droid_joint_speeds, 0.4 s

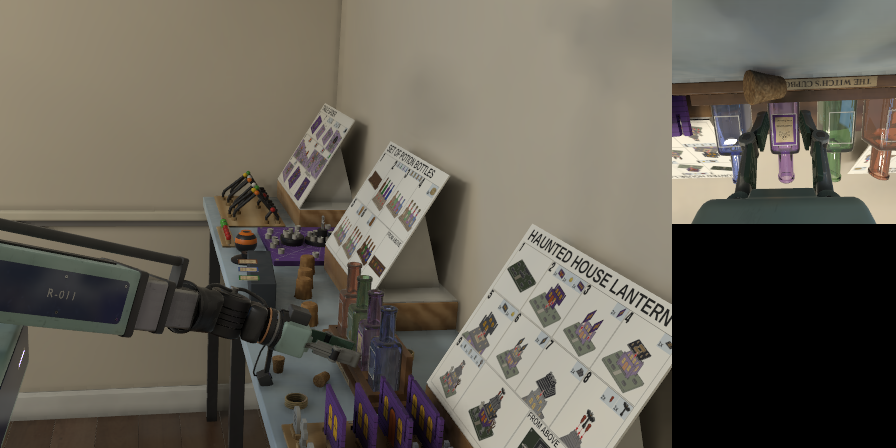R joints -40 70 45 45 -84 -37 -82, 659 331 854, 94 0 -34, 0 100 0, 40. Torso joints 633. Base. Camera 315 -989 1429, 22 94 -25, 98 -21 5

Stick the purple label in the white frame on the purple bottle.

[0.02, 0.13, -0.006, -0.006, 0.67, -0.01, -0.61, 0.58, 0.000, 0.000, 0.000, 0.000]
